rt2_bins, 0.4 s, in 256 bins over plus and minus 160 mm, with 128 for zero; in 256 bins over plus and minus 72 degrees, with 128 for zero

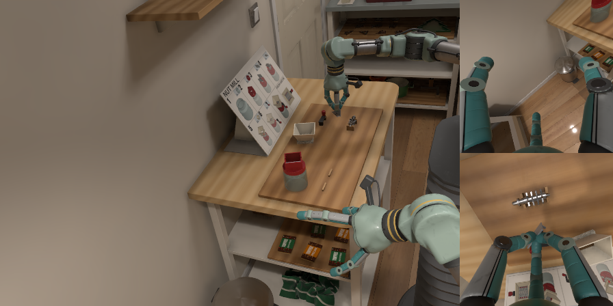R 578 -357 92, 0 0 -100, 67 74 1, 0, tips 0 -9 146, 5 4 145, -5 4 146. L 362 431 282, 84 -13 -52, -21 -97 -9, 142, tips 0 82 147, 71 -41 147, -71 -41 147. Base. Camera 148 1037 986, 46 -67 -58, -87 -45 -18

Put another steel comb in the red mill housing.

0 135 202 168 128 126 156 247 128 128 128 128 128 128 128 128 128 128 129 128 128 128 128 0 128 128 128 128 128 128 128 128 128 128 128 128
